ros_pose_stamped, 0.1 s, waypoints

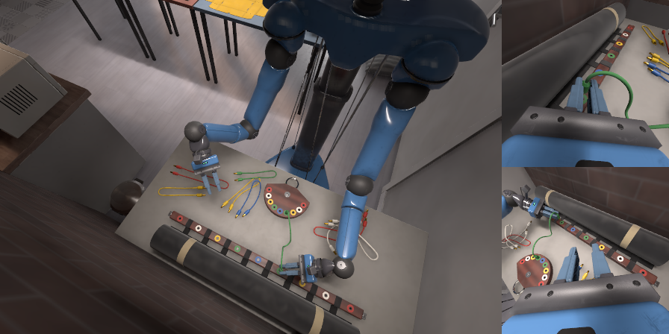R 572 -255 272, 58 58 -57, 71 -71 1, 27. L 704 100 91, 42 -80 -44, -90 -43 -8, 14. Base. Camera 772 5 1080, -38 -20 -90, -43 90 -1
right_pose: {position: {x: 0.5724, y: -0.2551, z: 0.2719}, orientation: {x: -0.819, y: -0.341, z: -0.427, w: 0.175}}
right_gripper: {position: 0.0267}
left_pose: {position: {x: 0.7040, y: 0.1004, z: 0.0911}, orientation: {x: 0.704, y: -0.472, z: 0.466, w: 0.253}}
left_gripper: {position: 0.0140}
base: {forward: 0.0000, left: 0.0000, turn_left: 0.000}

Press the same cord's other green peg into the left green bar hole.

right_pose: {position: {x: 0.5717, y: -0.2550, z: 0.2711}, orientation: {x: -0.818, y: -0.345, z: -0.427, w: 0.170}}
left_pose: {position: {x: 0.7066, y: 0.1033, z: 0.0805}, orientation: {x: 0.725, y: -0.430, z: 0.465, w: 0.271}}
left_gripper: {position: 0.0000}
base: {forward: 0.0002, left: -0.0003, turn_left: 0.000}
